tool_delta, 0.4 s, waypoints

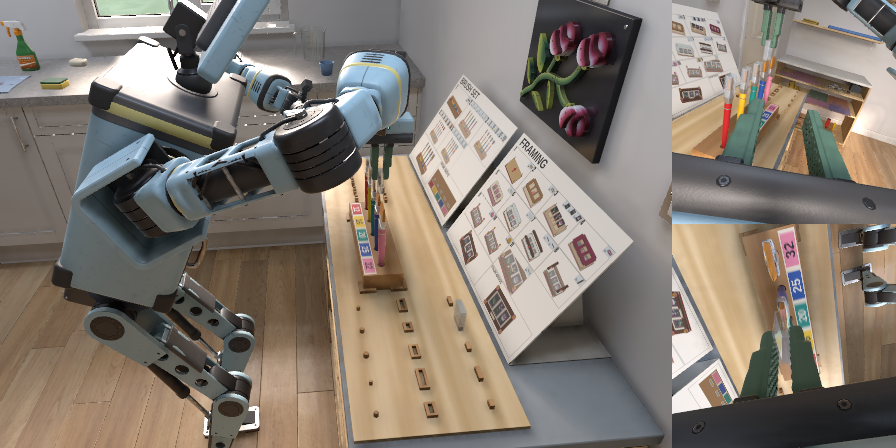R 79 466 892, -3 100 -1, -100 -3 -8, 12. L -63 493 1183, 33 -4 -94, -94 0 -33, 36. Base. Camera 1559, -1 55 83, 100 2 0

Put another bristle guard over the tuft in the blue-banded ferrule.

R497495522493504500488 L500500500 B500500500
